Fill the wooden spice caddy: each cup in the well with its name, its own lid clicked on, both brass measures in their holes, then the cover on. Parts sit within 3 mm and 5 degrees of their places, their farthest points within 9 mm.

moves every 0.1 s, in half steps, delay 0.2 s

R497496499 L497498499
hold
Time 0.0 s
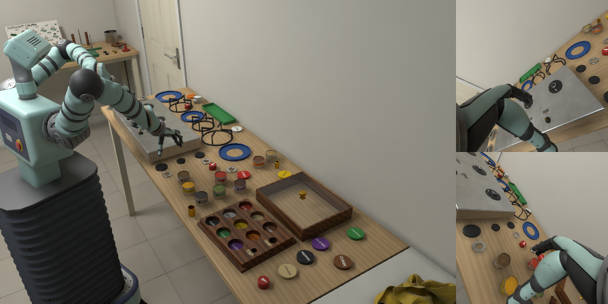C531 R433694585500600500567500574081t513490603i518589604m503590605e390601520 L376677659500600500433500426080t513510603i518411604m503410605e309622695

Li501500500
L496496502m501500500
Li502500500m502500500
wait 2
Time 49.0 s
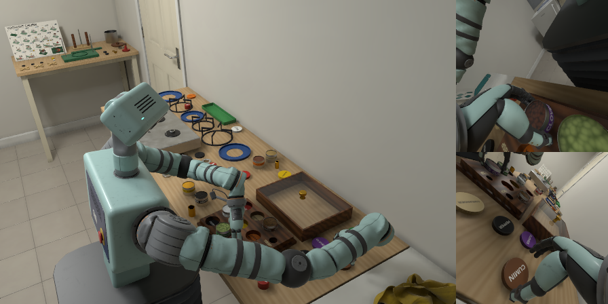C531 R580735478499600500465500594070t512498604i520580605m505580605e528687422 L495733496500600500490500600062t513498605i520423606m506423606e446706571

R496526500t500511500i500491500m500490500 L476450538500504500500e490474534
R496516500t500513500i500489500m500488500 L461458563500504500500e465478551
Rt500511500i500489500m500490500 L451476582500504500500e442484560
Rt500504500i500501500m500499500 L446492591501504502500e427488560
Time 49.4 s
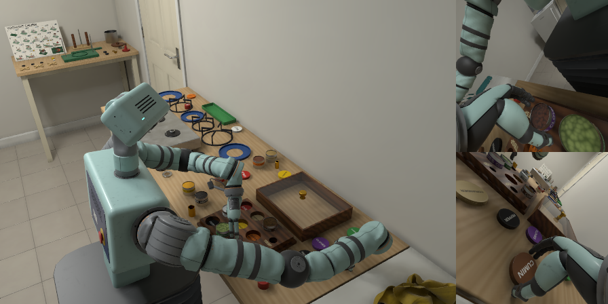C531 R580742478499600500465500594057t512504604i520575606m505574605e527690424 L492724502501600500492500600063t513499605i520423606m506423606e446701575

R496498500t501512500i499498500m500497499 L445498593501504502500
Rt501520499i499495500m500494499 L447498593
Rt501519498i499492500m500492499 L449498592501504502500
R497490499500498500500t501520497i499489499m500489498 L449498592501504502500
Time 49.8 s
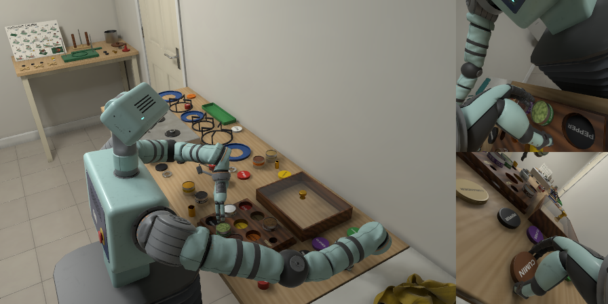C531 R580742478499600500465500594053t513507604i520573606m505572605e527690424 L480723522501600500495500600063t513499605i520423606m506423606e431698589

R497472499500494500500 L447498593501504502500e411474532
R493448503499492498500 L445500593501504502500e414474522
R482426509499488498500 L444500592501504502500e417470519
R467422520500486500500 L446498591501504502500
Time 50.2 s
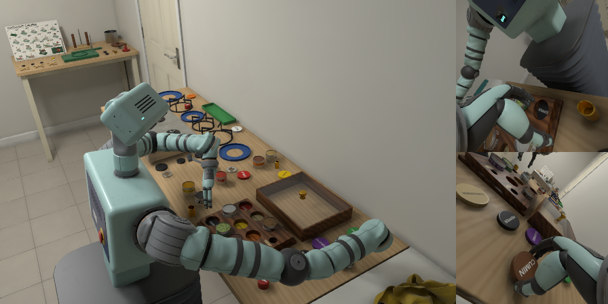C531 R580739479499600500462500593051t513508605i520573605m505572605e527689425 L469723542501600500497500600063t513499605i520423606m506423606e411692598

R443440536501486502500 L447498593501504502500
R425462550501486502500 L447498593503504501500
R416482554500486500500 L447500593503504501500
R413494557501486502500 L450500585500504500500
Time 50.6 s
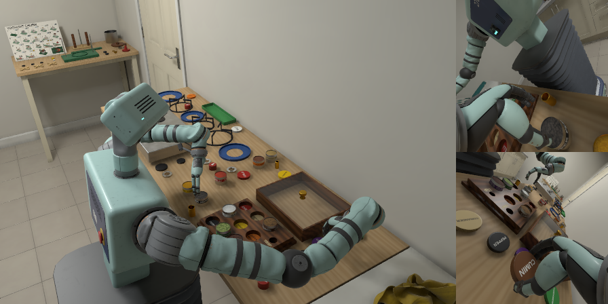C531 R568724487500600500452501588051t513508604i520572605m505572605e528687420 L456723565501600500501500600063t513499605i520423606m506423606e388682601

R412500559501486502500 L458506571
R412500559501486502500 L470510549503502501500
R413498557501486502500 L486512523
R415498556501486502500 L496508506
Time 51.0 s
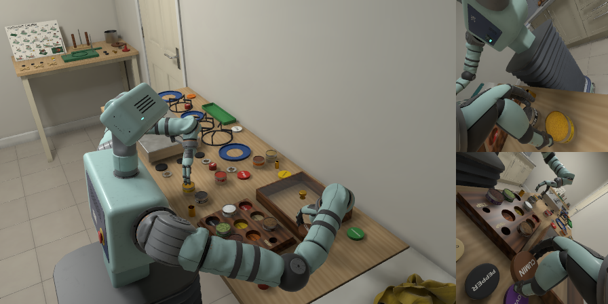C531 R552724498501600499444501583051t513508604i520572605m505572605e527689421 L448724580501600499503501600063t513499605i520423606m506423606e380676601

R415498556503486501500 L497504499
R420500552503486501500
R435504542500488500500
R455508527500492500500
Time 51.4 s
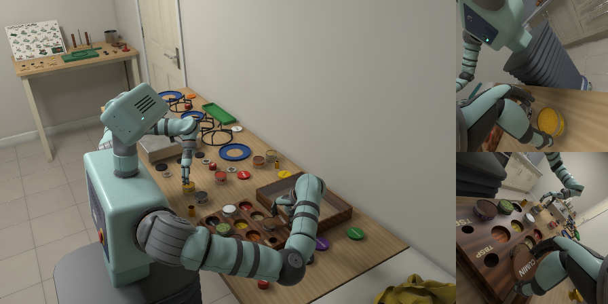C531 R533724511500600500435500576051t513508604i520572605m505572605e526692427 L447726582500600500503500600063t513499605i520423606m506423606e379676600

R479508511
R494508500
hold
hold
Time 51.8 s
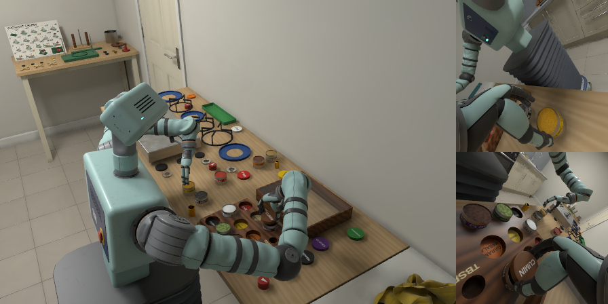C531 R525726517500600499431501573051t513508604i520572605m505572605e525694433 L447726582500600500503500600063t513499605i520423606m506423606e379676600

hold
hold
Rt500520498i500490500
R500498496 L500496496
R504498494 L501496493
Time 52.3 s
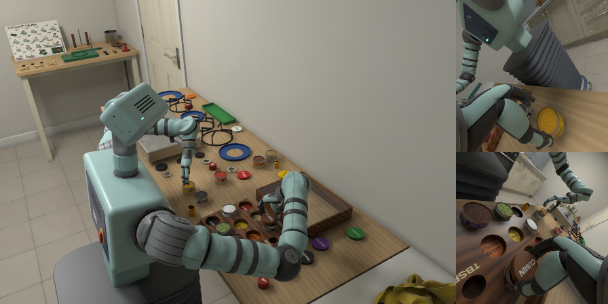C531 R525726517500600500431500573051t513508604i520572605m505572605e525695433 L447726582500600500503500600063t513499605i520423606m506423606e379676600

hold
hold
hold
R497502497 L497510499
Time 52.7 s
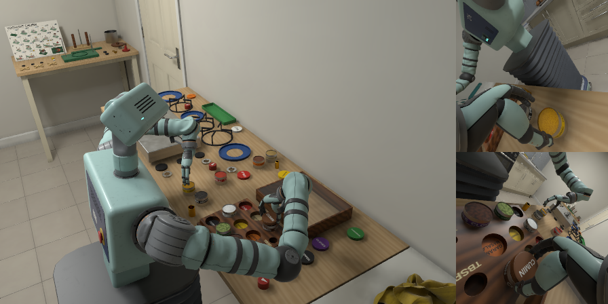C531 R525727516500600500432500573051t512508605i520572605m505572605e525695432 L448726581500600500503500600063t513499605i520423606m506423606e379676600

R497508499 L497522499
R499510498 L498532496e504534494
R499510498t501515498i499493500m500493499 L499536498t500498500i500502500m500503500
R499510498t500505500i500498500m500497500 L499530498t500492500i500507500m500508500
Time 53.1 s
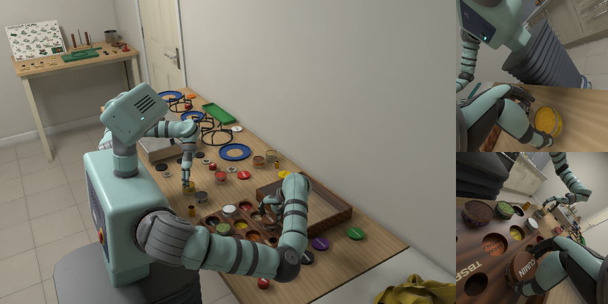C531 R525728517500600500431500573051t512508605i520572605m505572605e524696433 L447730581500600500503500600063t513499605i520423606m506423606e379678600

R499508498t500499500i500501500m500501500 L498522496t500488500i500511500m500512500
R498504496t500499500i500501500m500501500 L498510496t500489500i500511500m500512500
Rt500499500i500502500m500502500 Lt500491500i500506500m500505500
Rt500498500i500503500m500502500 Lt500498500i500500499m500502499
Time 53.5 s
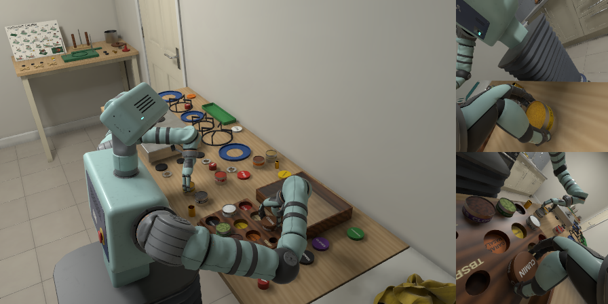C531 R525731517500600500431500573054t511506605i520573605m505573605e523697433 L447736581500600500503500600048t513492605i520430606m506431606e380684599

Rt500494500i500506500m500506500 Lt500490499i500503499m500505498
Rt501493500m500506500 Lt501482497i499507499m499509497
R499496498t501495500 L499494498t501480497i499508499
R499490498 L499476498t501480497i499510500m500512498
R499482498500502500500 L500452496i499510499
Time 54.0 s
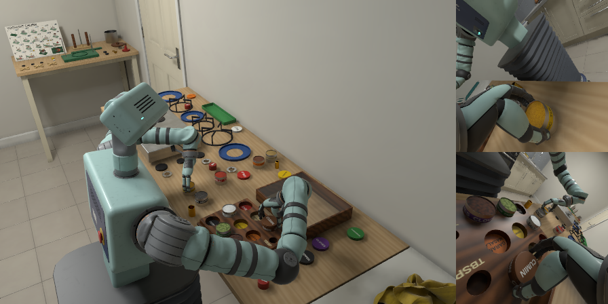C531 R525731516500600500431500573065t511501605i520579606m505578605e523697433 L447736581500600500503500600046t513491605i520432605m506432605e379684599

R501474497500510500500 L509430485
R505470496500520500500t501499500m500501500 L522418469
R521476494502528499500 L542434449
R536482494503532501500 L558460431498500501500
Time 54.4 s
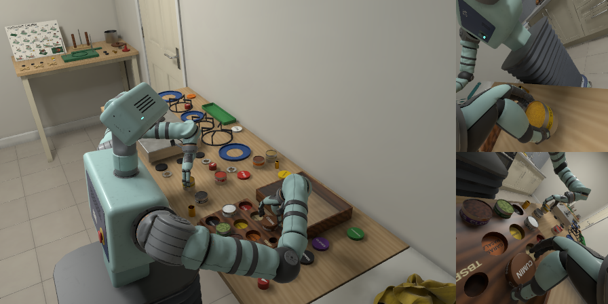C531 R525728517500600499434501575068t512499605i520580605m505580605e524696432 L449727580501600501503499600045t513491604i520432605m506432606e380678600

R545488495500534500500 L567480421
R549492493500536500500 L570492418
R549496493500536500500 L571496415
R549496493502534499500 L571496413e600542481
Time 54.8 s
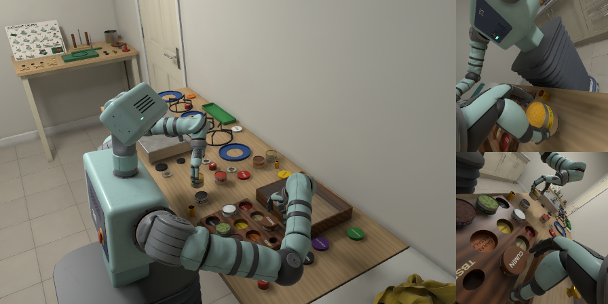C531 R533724516500600500454500589070t513498605i520580605m505581605e525694428 L460718567500600500503500600045t513491605i520433605m506432606e393679602

R549496493502534499500 L569496416
R549496493499536498500 L569496416
R549496493499536498500 L571498415
R549496493502536499500 L571498415
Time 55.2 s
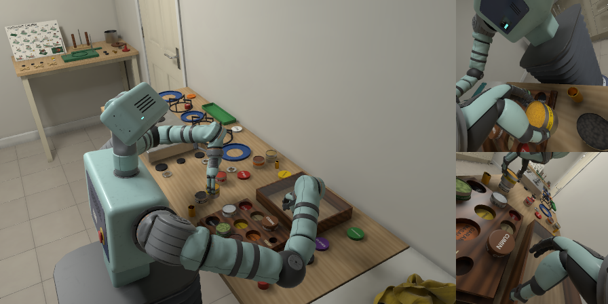C531 R544724515499600500479500598070t513498605i520580605m505581605e526692426 L476717548499600500503500600045t513491605i520433605m506432606e415687599

R547498494502536499500 L569502416
R547498494499534498500 L565508420499500498500
R548496496499534498500 L548524442e553530450
R548496496502536499500 L526538468
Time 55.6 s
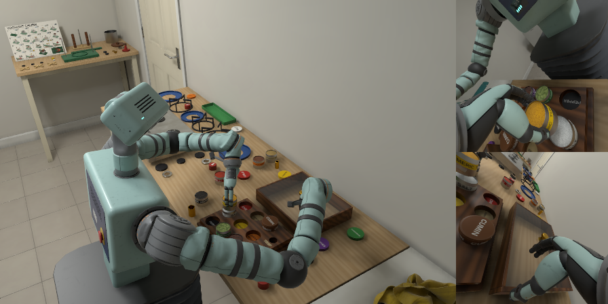C531 R556724514499600500507500600070t513498605i520580605m505581605e527691425 L492718530499600500504500600045t513491605i520433605m506432606e436690590

R546496496502536499500 L507534486
R546496496499534498500 L498518496
R546496496499534498500 L498506501
R548496496499536498500
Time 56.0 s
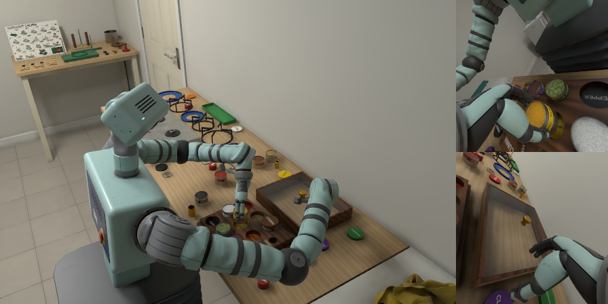C531 R567724513499600501534500594070t513498605i520580605m505581605e527689426 L499725521499600500504500600045t513491605i520433605m506432606e443696582

R548496496499536498500
R547498494500536500500
R548496496500536500500
R548496496499534498500
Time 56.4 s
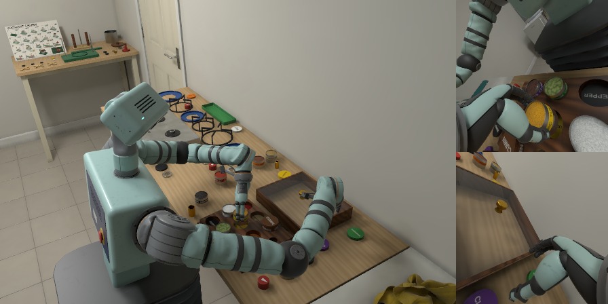C531 R580724512499600500561500579070t513498605i520580605m505581605e528686431 L500726521500600500503500600045t513491605i520433605m506432606e443696582

R545498495499534498500
R545502495499536498500
R546506496501536497500
R540512497501534497500
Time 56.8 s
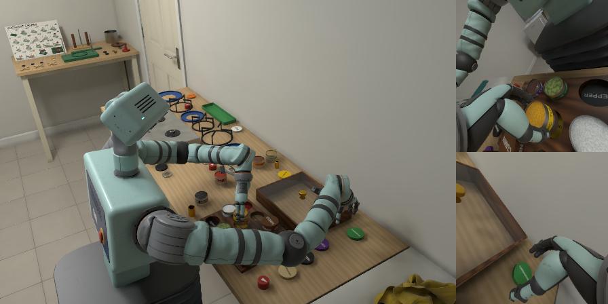C531 R590724511499600500578501563070t513498605i520580605m505581605e528684436 L500726522500600500503500600045t513491605i520433605m506432606e443696582

R526518496499530498500
R514522497499524498500
R504522498
R497516499500504500500
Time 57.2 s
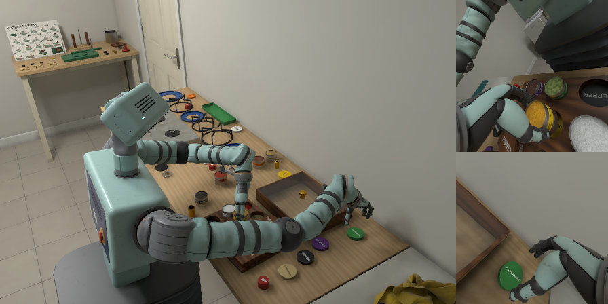C531 R599728510499600501591500540070t513498605i520580605m505581605e526681446 L500726522500600500503500600045t513491605i520433605m506432606e443696582

R495510498 Lt500480497
hold
R495498498
hold
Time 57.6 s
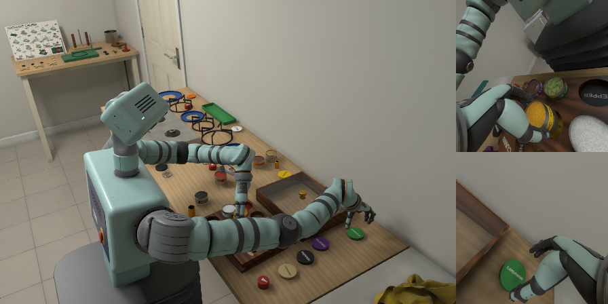C531 R600732510499600501594500535070t513498605i520580605m505581605e525682449 L499726522500600500503500600045t513491605i520433605m506432606e443696582

hold
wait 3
R493494499
hold
R495496498
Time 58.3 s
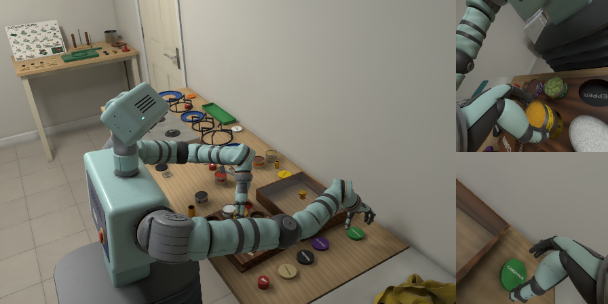C531 R600732510500600500594500535070t513498605i520580605m505581605e525682449 L499726522500600500503500600045t513491604i520433605m506432606e443696582

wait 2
L497498499
L496502502
L496506502
L498508501
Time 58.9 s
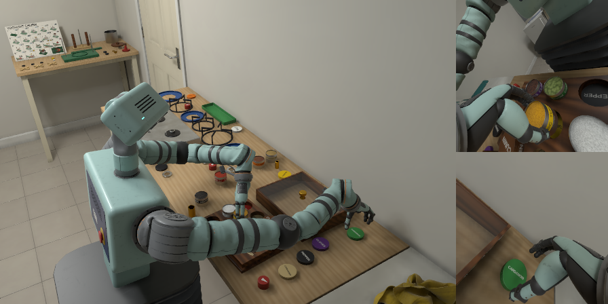C531 R599732511500600500594500535070t513498605i520580605m505581605e525682449 L499726522500600500503500600045t513491604i520433605m506432606e443697582

L499506498
L497506499
L497508499
L497508499
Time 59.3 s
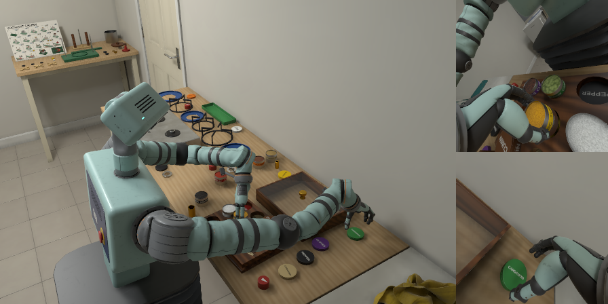C531 R599732511500600500594500535070t513498605i520580605m505581605e525682449 L499728522500600500503500600045t513491604i520433605m506432606e442698582

L497506499
L497506499
L499506498
L499506498
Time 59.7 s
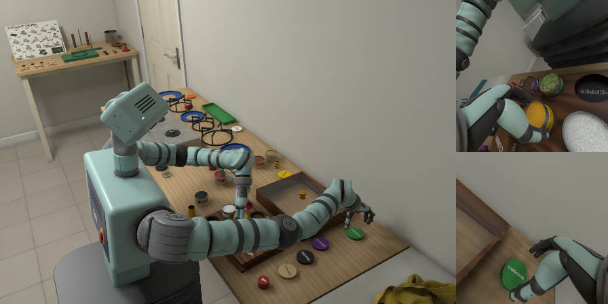C531 R599732511500600500594500535070t513498605i520580605m505581605e525682449 L499731522500600500503500600045t513491604i520433605m506432606e441699581

L497506499t501489499i500505500m500507499
L497508499t500499500i500501500m500501500
L497506499t500501500i500499500m500499500
Lt500501500i500498500m500498500
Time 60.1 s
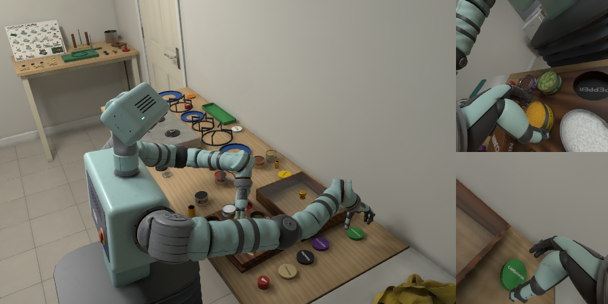C531 R599732511500600500594500535070t513498605i520580605m505581605e525682449 L499733522500600500503500600046t513491604i520432605m506432606e441700581

Lt500501500i500498500m500498500
Lt500502500i500497500m500497500
Lt500507500i500493500m500492500
Lt500505500m500493500
hold
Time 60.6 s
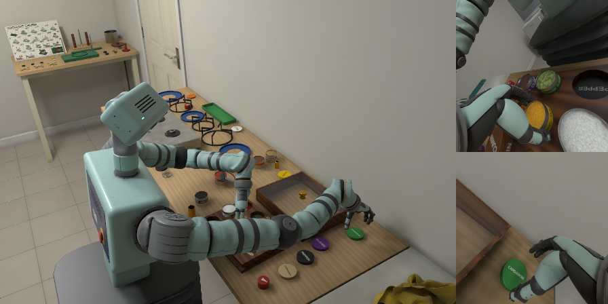C531 R599732511500600500594500535070t513498605i520580605m505581605e525682449 L499734522500600500503500600052t513494605i520429605m506429606e441701580

hold
R497506497 Lm500500499
R497520497 L498496501
R495530498 L498484501
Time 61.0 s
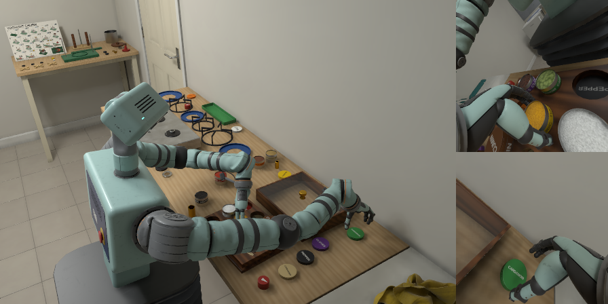C531 R599733510500600501594500535070t513498605i520580605m505581605e525682449 L499734522500600500503500600062t513498605i520424605m506423606e441701580

R495534498t500502500i500498500m500498500 L498468501
R495528498t500508500i500493500m500492500 L502456510500492500500
R495520498t500512500i500489500m500488500 L504450526500482500500i500499500m500499500
R495508498499500498500t500511500i500489500m500488500 L509462548500472500500
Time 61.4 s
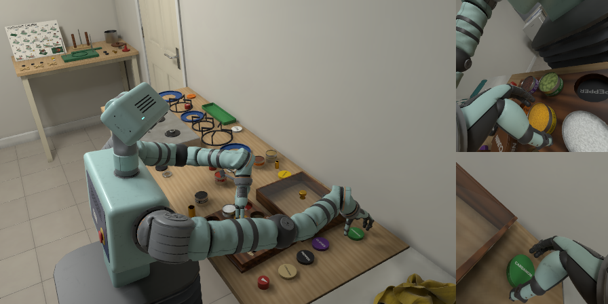C531 R600740510499600501594500535068t513499605i520579605m505580605e524684452 L499729522500600500503500600062t513499605i520424605m506423605e441699581

Rt500501500i499500500m500499500 L513480568500466500500i500499500
Rt500508500i499498500m500498500 L515492580500464500500
Rt501516499i499495500m500495499 L517496579500464500500
R496496495t501520498i499491499m500492498 L517498579500464500500
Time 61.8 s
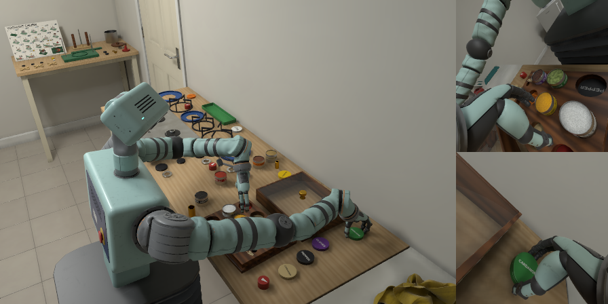C531 R599742511500600500594500535055t513505605i520572606m505572605e523685454 L502723535500600500480500598063t513499605i520423605m506423605e437694587

R496494495t501518498 L517498579500464500500e473500513
R494478496500494500500t501519497i499488499m500489498 L516496578500464500500
R492458497500488500500 L514498578502464499500
R483434496500484500500 L514498578502466499500
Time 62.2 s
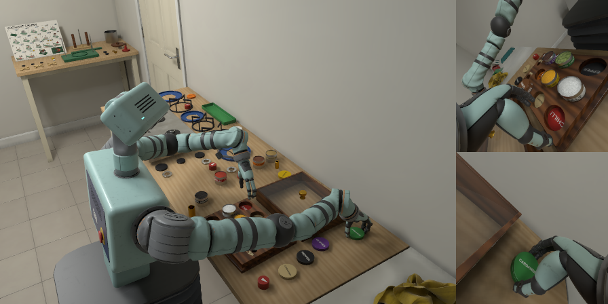C531 R599742511500600500593500536052t513508605i520572605m505572605e523685453 L506723553500600499454501589063t513499605i520423605m506423605e430693592

R469418498500480500500 L516496578502466499500
R441430498501480502500 L516496578502464499500
R412454497501480502500 L516498578502464499500
R397474496500478500500e503522434 L516498578502464499500
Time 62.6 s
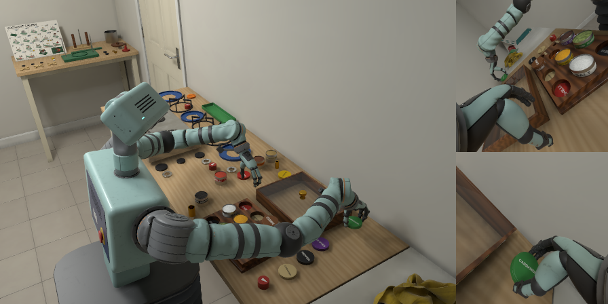C531 R595728511500600500588500548051t513507604i520571605m505571605e526684443 L510723571500600499432500573063t513499605i520423605m506423605e425691595

R393490498501478502500e499520444 L516496576502464499500
R392498499499478503500e495520457 L516496578502464499500
R390500499499478503500e495518465 L517496579502464499500
R390500499501480502500 L518496577502464499500
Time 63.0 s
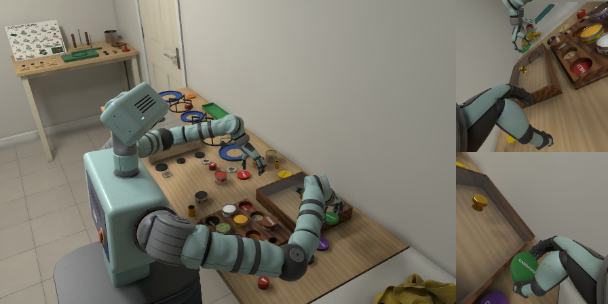C531 R573723510501600500579499561051t513507604i520571605m505571605e527689428 L514723589500600499414500551063t513499605i520423605m506423605e424689596

R392498499499480503500 L518498577502464499500
R392498501499478503500 L516496578502464499500
R392498501499478503500 L516498576503466501500
R392498499499478503500 L517498575502470499500
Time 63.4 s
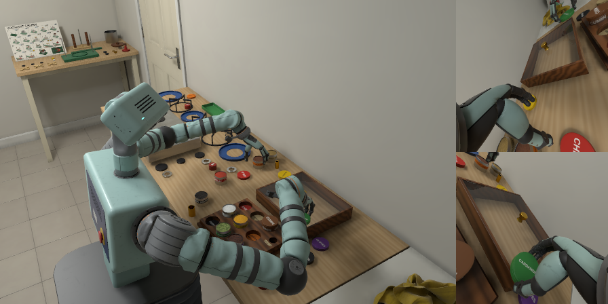C531 R549724511501600500568499573051t513507604i520571605m505571605e526693421 L518723607500600499403500526063t513499605i520423605m506423605e426687596

R392500499501478502500 L518498570502474499500
R392498501501480502500t500520498i499490500 L514502555502484499500
R392498501499480503500 L508508536
R392498499499478503500 L504510516
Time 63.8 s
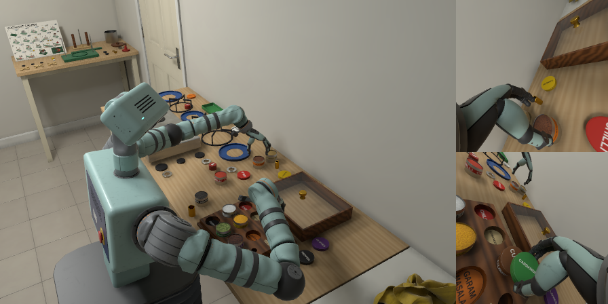C531 R525724511501600500555499583051t513507604i520571605m505571605e524696419 L522723624500600499400500504063t513499605i520423605m506423605e433683594

R392498499499478503500 L501506502
R392498501501478502500 L498502496
R394498500500480500500
R411502499498482501500
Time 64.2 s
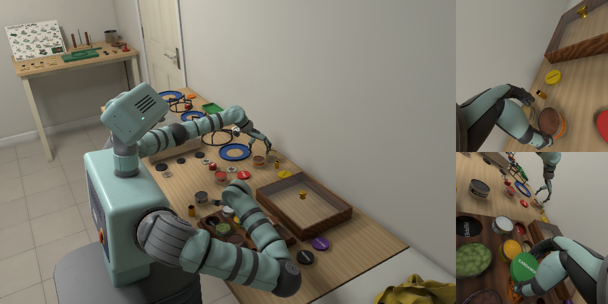C531 R502724511501600500541500591051t512507604i520571606m505571605e523698424 L523726628500600500400500504063t513499605i520423605m506423605e438682592

R433506499499484503500e485520528
R461508499
R486510497
hold
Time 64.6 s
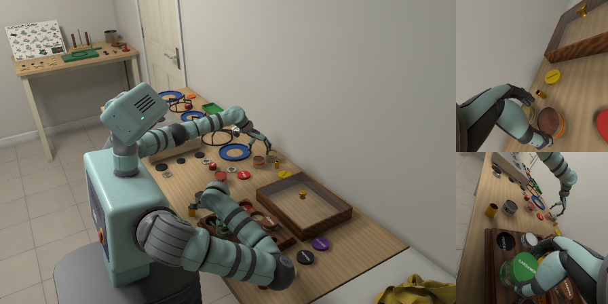C531 R484725511500600500530500596051t512507604i520571606m505571605e521702432 L523726628500600500400500504063t513499605i520423605m506423605e438682592

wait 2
L497496497
hold
R501498497
hold
